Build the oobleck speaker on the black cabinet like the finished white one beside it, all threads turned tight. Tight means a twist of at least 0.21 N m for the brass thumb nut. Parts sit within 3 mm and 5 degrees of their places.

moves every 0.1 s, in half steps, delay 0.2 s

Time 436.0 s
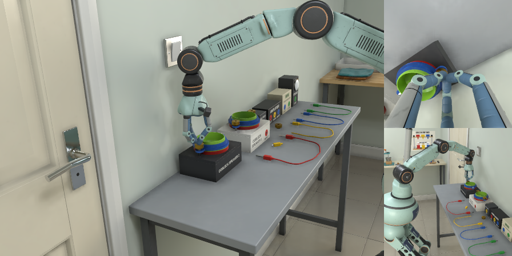C520 R495610536500600500400500506000t500489646i506501638m494501638e578526527

R509512529
R521512519
R528512505
R526512491
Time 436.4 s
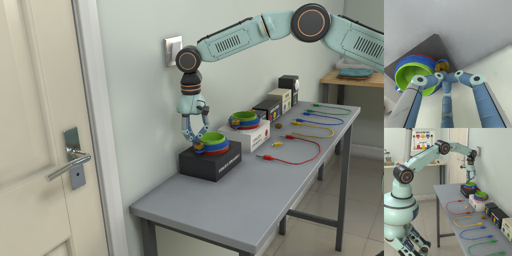C520 R496611541500600500400500506000t500491645i506502638m494501638e579524529

R519510479m508497495
R508510469m507496496
R497508463i493495495
R484510475
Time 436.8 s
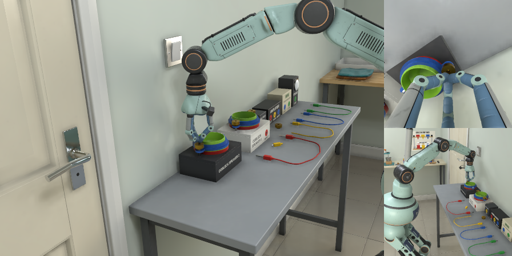C520 R499611539499600500400499506000t500494644i506504638m494503638e581520528

R474512494i492496495m508497495
R474512509
R481512521m508498495
R492516531t500503499i491498495m509498495
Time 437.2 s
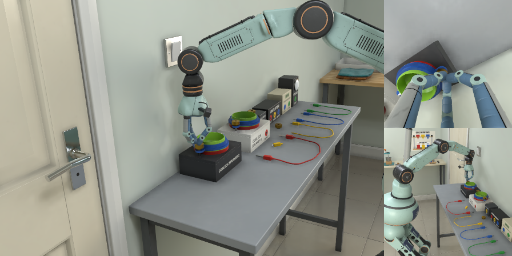C520 R496610536501600500400501506000t500487647i506501638m494500638e578525526

R505514530
R508514522
R503512510
hold
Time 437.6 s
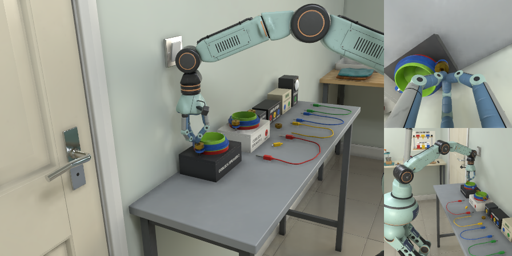C520 R496611540500600500400500506000t500490646i506501638m494501638e578526529

hold
R512512505
R525512502
R526510491i492497495
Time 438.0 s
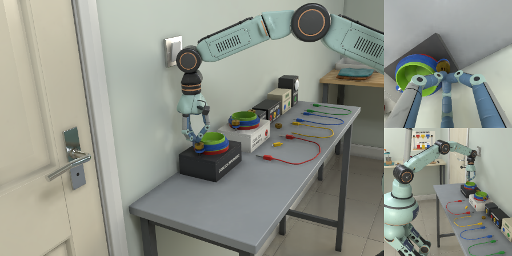C520 R496611541500600500400500506000t500491645i506502638m494501638e579524529

R519510479m508497495
R504510473
R489510472
R478512480
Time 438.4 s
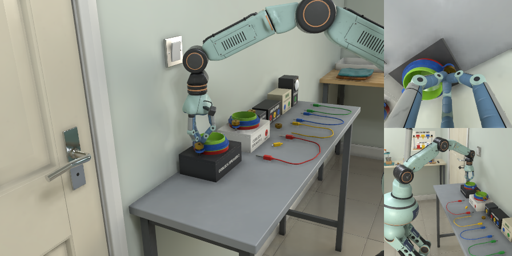C520 R500611538500600500400500506000t500490646i506502638m494501638e581520528

R471512493
R474512509i491497495m509498495
R481512521
R495512531
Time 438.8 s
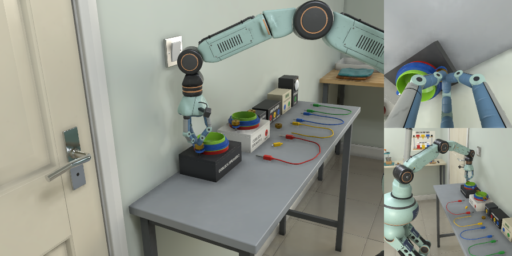C520 R495611536500600500400500506000t500489646i506501638m494500638e578526527

R509512529
R522512520i491497494
R528512508i491497494
R525510492
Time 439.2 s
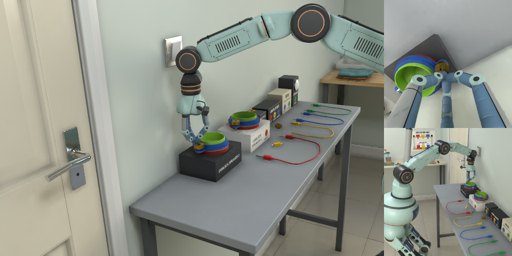C520 R496611540500600500400500506000t500491646i505501638m494501638e579524529

R520510480
R509508471i492495494m508496495
R500508463
R487508469m508496495
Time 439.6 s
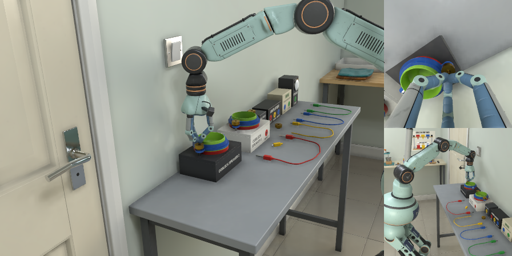C520 R499611539499600501400499507000t500494644i506504639m494503639e581521528

R474510491m508497495
R474510509
R481512521m509498495
R493514532t500503499i491498495m509498495
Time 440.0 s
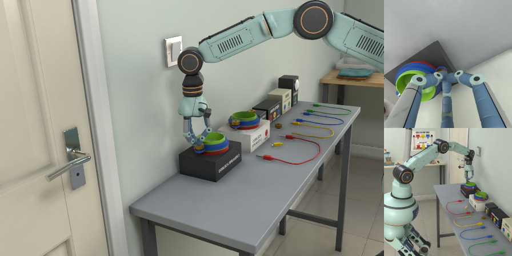C520 R496611536500600500400500506001t500487647i506500638m494500638e578525526

R507514530
R520512520
R528512508
R526512494t500499501
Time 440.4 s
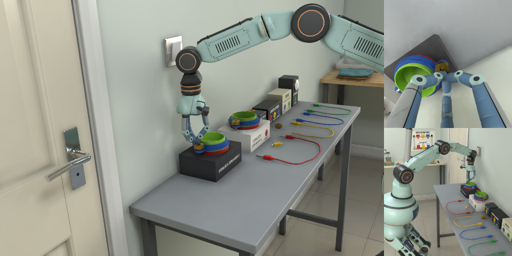C520 R496611540500600500400500506000t500490645i506501638m494501638e579525529

R519510482
R504510473t500499501
R491512471
R478512480
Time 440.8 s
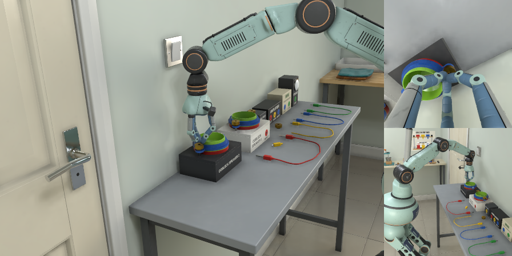C520 R500611538500600500400500506000t500490646i505501638m494501638e581520528

R471512493
R474512509
R480512522
R495512531
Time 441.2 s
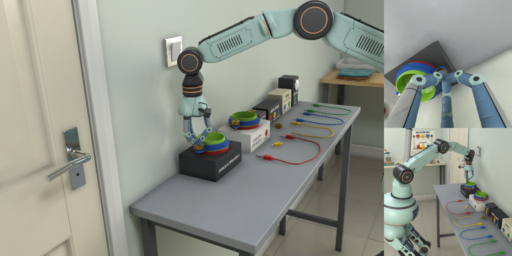C520 R495611536500600500400500506000t500488646i505500638m494500638e578526527

R507512530t500501500
R508512519
hold
hold
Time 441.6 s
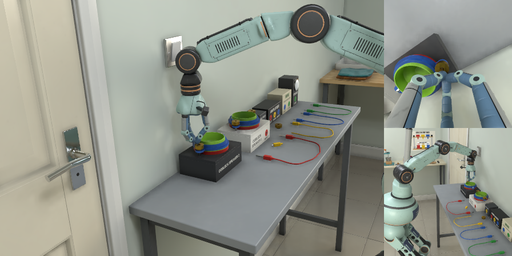C520 R495611541500600500400500506000t500490646i505501638m494500638e578526529

R514512504
R525512502
R526510491
R519510479
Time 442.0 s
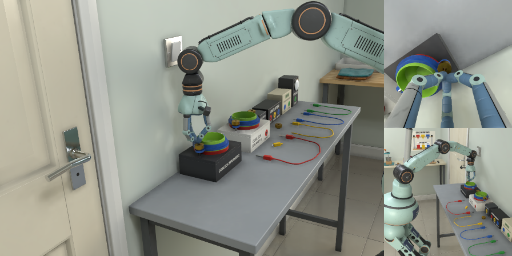C520 R498611541499600500400499506000t500491645i505502638m494501638e580523529

R504510473
R489512472
R478512480
R471512493
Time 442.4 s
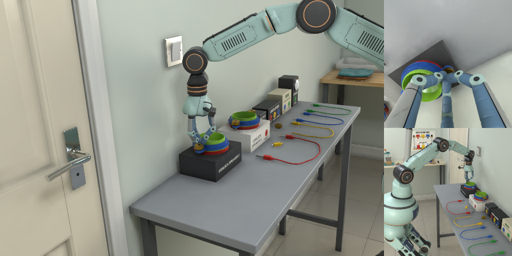C520 R499611537500600500400500506000t500489646i505501638m494500638e581521527

R474512509t500501500
R481512521
R496512529
R507512530t500501500
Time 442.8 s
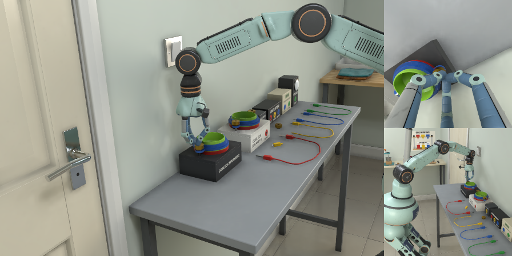C520 R494611537500600500400500506000t500488646i505500638m494500638e578527527

R508512519
R503512510i491497494
hold
hold
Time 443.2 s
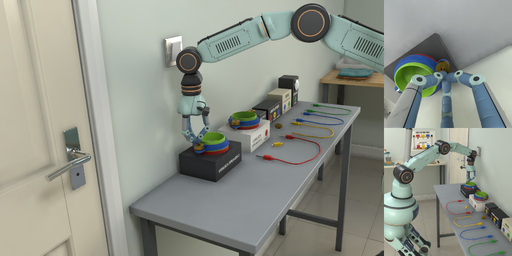C520 R495611540500600500400500506000t500490646i505501638m494500638e578526529

hold
R508512506
R514510507
R511498507
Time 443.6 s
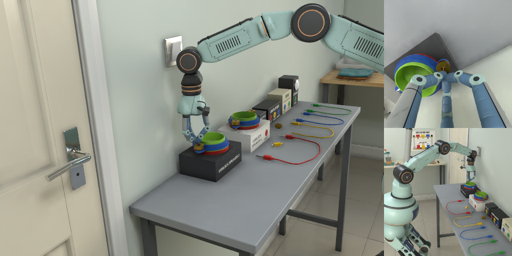C520 R496611541500600500400500506000t500490646i505501638m494500638e579525529

R505486503
R501476502
R500474500
R500484500
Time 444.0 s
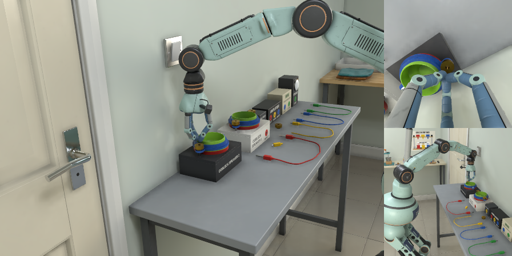C520 R497609542500600500400500506000t500489647i506500638m494500638e580523529

hold
hold
R516496518501502502500t500490500i513510509m487511509
R535490538501506502500t500481500i522515509m478516509
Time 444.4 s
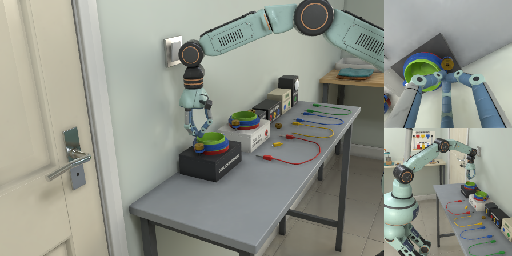C520 R497607542500600500400500506000t500489647i506500638m494500638e581522529

R553484560500510503500t500482500
R562480570501510504500m487508503
R569478578502512506500i505504500m495503500
R572478578501512504500
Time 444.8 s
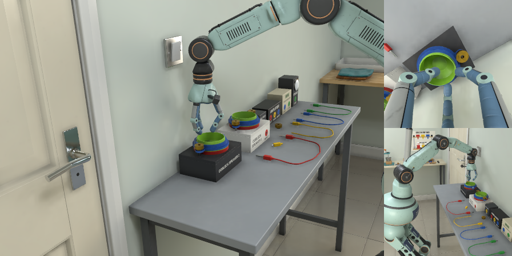C520 R508604553497600501401497512043t500470647i525514647m474514647e589512535

R573478580501512504500
R571480581503512503500
R571486581503512503500
R570490579501512504500
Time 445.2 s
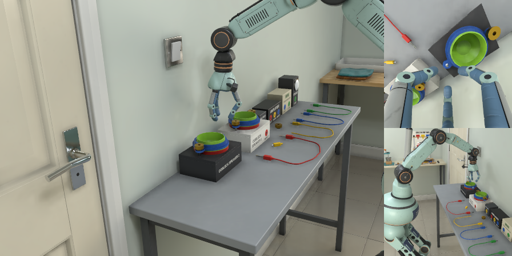C520 R523599571493600502402493521046t500469647i527516646m473515646e602501541

R571494581501512504500
R571500581504512505500
R573504582504512505500
R570508579503512503500
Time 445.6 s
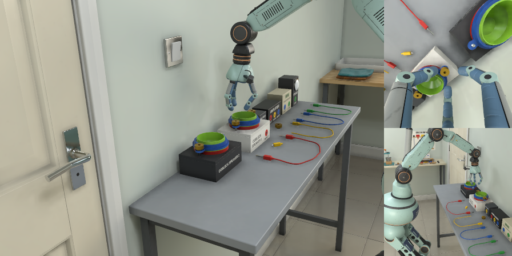C520 R539598588489599504405489530046t500469647i527516646m473515646e612496546

R570514579503512503500
R570520579501512504500
R570526579502512506500
R572530578504512505500
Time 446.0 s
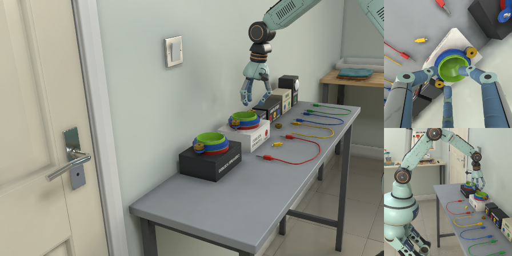C520 R555601606486599506409485538046t500469647i527516646m473515646e619494552

R569532578503512503500
R569532578503512503500
R568534576504512505500
R568536576502510506500
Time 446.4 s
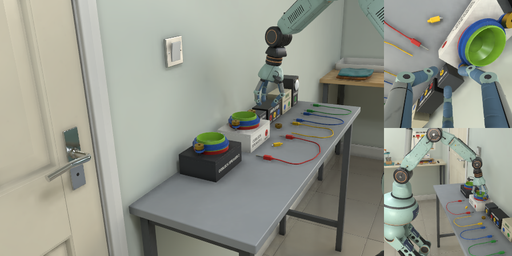C520 R570607623484598509413481546046t500469647i527516646m473515646e623497560

R561544569501510504500
R552554558503508503500
R531554534503506500500
R513546515
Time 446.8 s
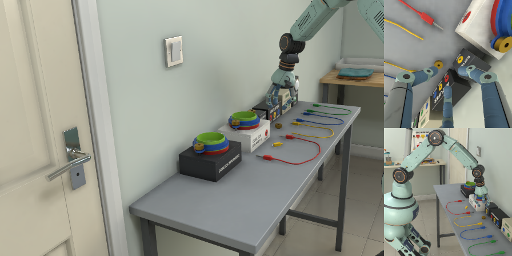C520 R583617638481598511417478552046t500469647i527516646m473515646e627503569

R503526503
hold
hold
hold
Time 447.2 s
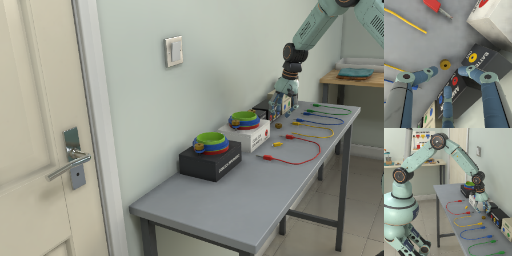C520 R585624640481597512418478553046t500469647i527516646m473515646e626506572

R496520501
R495540504
R495546504
R497544503
R498542501
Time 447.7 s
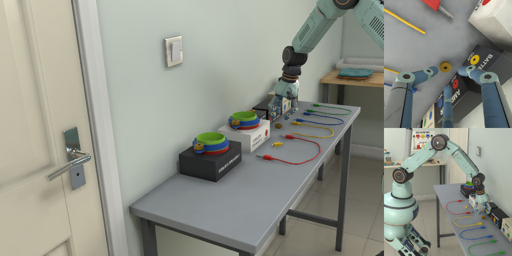C520 R585629640481598512418478553046t500469647i527516646m473515646e624510575

R500534500
R500518500
hold
Rt500498501
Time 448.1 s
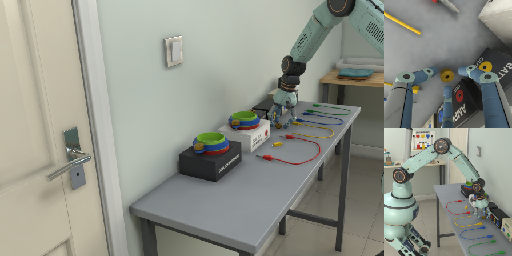C520 R584636640482598512418478552045t500471646i527516646m473515646e623514578

R500506500
Rt500504501i495497500m505498500
Rt500510501i490494500m510495500
Rt500510501i490494500m510495500
Rt500504500i496497500m504497500
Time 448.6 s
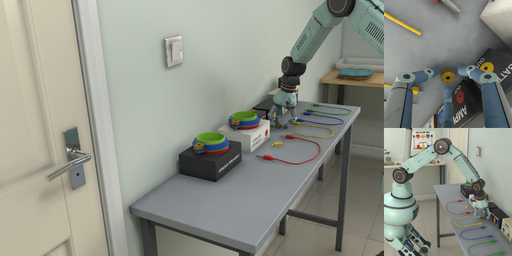C520 R585636640482598512418478553041t500473646i525515647m475514646e623514578

Rt500504498i494496497m506496497
Rt500509495i487492493m513492493
Rt500515493i480488489m519489489
hold
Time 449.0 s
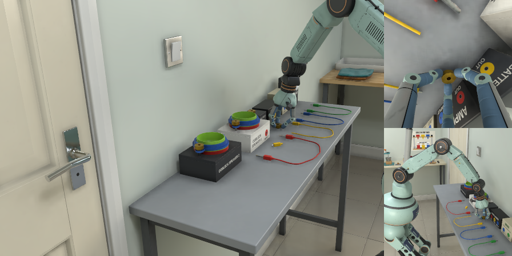C520 R584637641482598512418478552026t500480646i518511646m481511646e623514578

Ri482489490
hold
hold
R500478500
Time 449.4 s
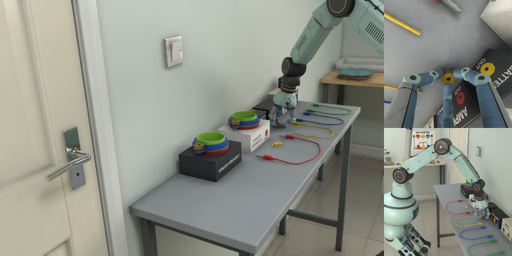C520 R584637640481597512418478552024t500481645i517510646m482510645e623514578

R500452500
R499432498
R496424495500498500500
R488424489500492500500
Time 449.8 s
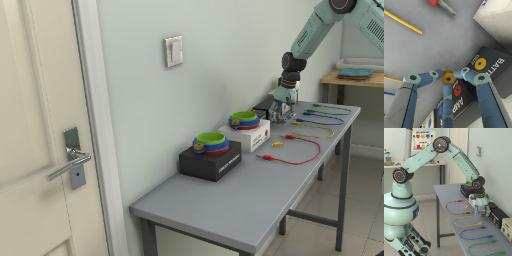C520 R584628640481597512418478553024t500481645i517510646m482510645e625509574

R480426480499486498500
R466432463500476497500
R452442446500468494500
R439454434502460493500
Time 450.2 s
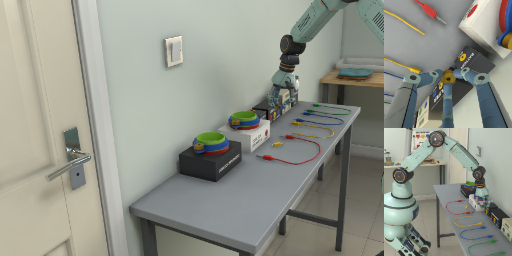C520 R580612636481598510412478543024t500481645i517510646m482510645e626501567

R432468426502454493500
R430476423501450492500
R430480423501452492500i483489490m518492491
R428484422500452494500
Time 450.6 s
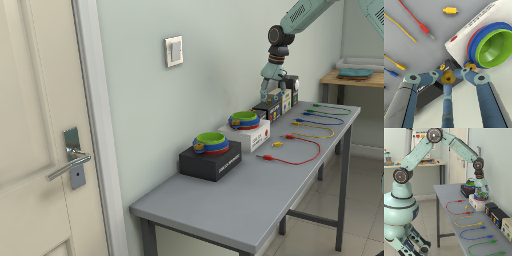C520 R566604620484599506402484512024t500481645i517510646m482510645e622497558

R429486419500450494500
R429490419502450493500
R427494420502452493500
R427500420501452492500
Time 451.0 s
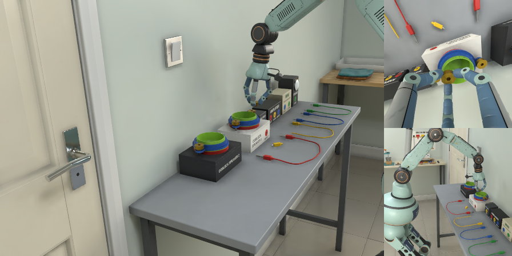C520 R550601603488599502404489475024t500481645i518510646m483510645e616497552

R427504420501450492500
R428506422500450494500
R430508421500452494500
R430508421502452493500
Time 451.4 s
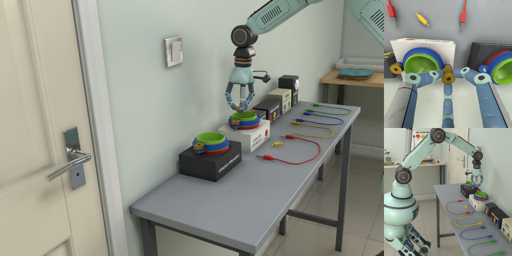C520 R534602585494600500419495441024t500481645i518510646m483510645e606501547

R433508428502456493500
R451510445500466494500
R469512463500478497500
R486506483500490500500
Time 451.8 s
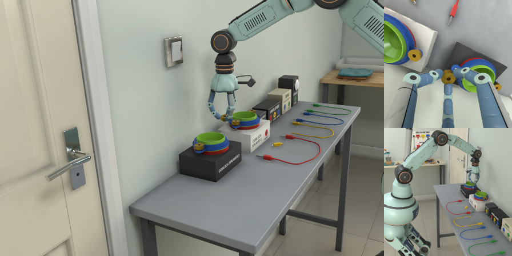C520 R521604570500600500442500418024t500481645i518510646m483510645e596507542

R496502495498496501500i482489490m517490491
hold
hold
hold
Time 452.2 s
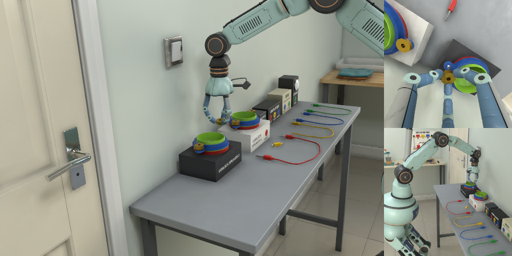C520 R519605568500600500447500415024t500481646i518510646m482510645e595508541

hold
R501508502490500506500
R501518502479500510500
R500524503481500511500
R500526503488500508500
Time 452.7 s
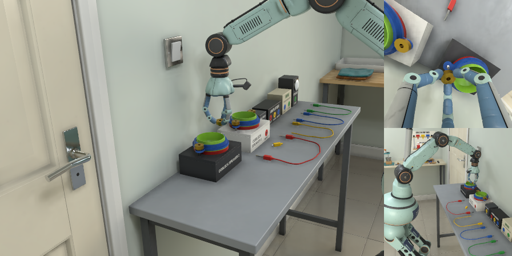C520 R519606568497600495447494416024t500481646i518510646m482510645e595509543

R500522500494500502500
R500518500
R500514500
R500512500
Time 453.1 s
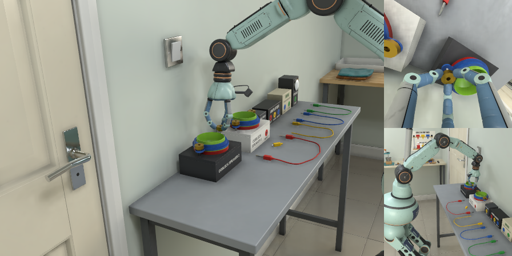C520 R519611568493599486447485417024t500481646i518510646m482510645e595511546

R500508500
hold
hold
Rt500507497i490494496m509495497
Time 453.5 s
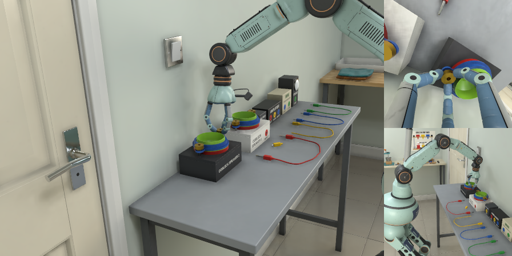C520 R519613568493599486447485417024t500481645i518510646m482510645e594511546

R500498500t500499500i499500500m501500500
Rt500498500i502501500m498501500
R498496501t500497500i503501500m498501500
R500492500m498501499
R500488500
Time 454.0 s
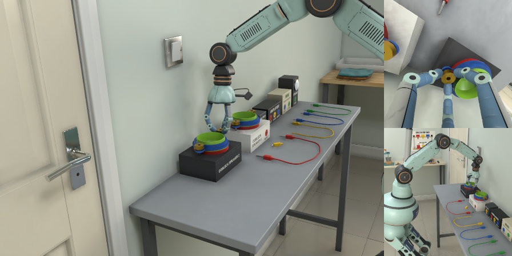C520 R519613568493599487447485417028t500479646i520511646m481511646e594511546

R495482497506500498500t500499500
R485478492510500494500t500498501i501501500m499501501
R477486488516500491500t500497501m499501501
R473496486521500490500m499501501
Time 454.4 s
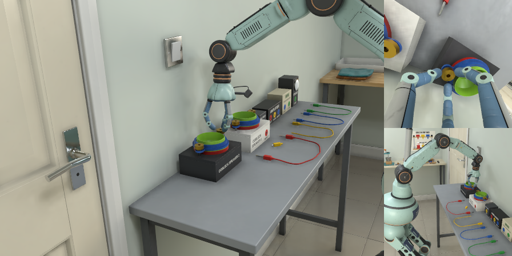C520 R518610567494599489447488416031t500477646i521511646m479512645e594511544

R482500491513502494500i501501500m499501501
hold
R502500499502500499500
hold
